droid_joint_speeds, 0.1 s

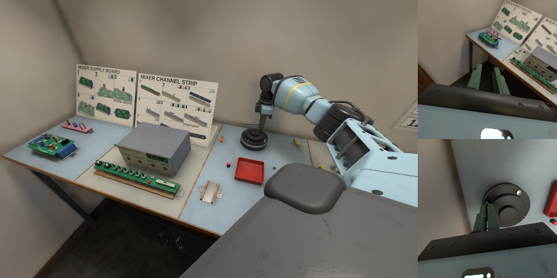R joints 82 66 -51 53 73 -93 -58, 481 -663 83, -1 -1 -100, -66 76 0, 4. L joints 55 79 -27 121 63 -37 -156, 551 350 263, 85 -34 -41, -37 -93 0, 25. Torso joints 450. Base. Head -40 40. Camera 153 -55 534, 59 -49 -64, -64 -76 0

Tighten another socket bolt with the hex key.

[0.00, 0.00, 0.00, 0.00, 0.00, 0.00, 0.00, 1.00, 0.00, 0.00, 0.00, 0.00, 0.00, 0.00, 0.00, 0.77, 0.000, 0.000, 0.000, 0.00, 0.00, 0.00]
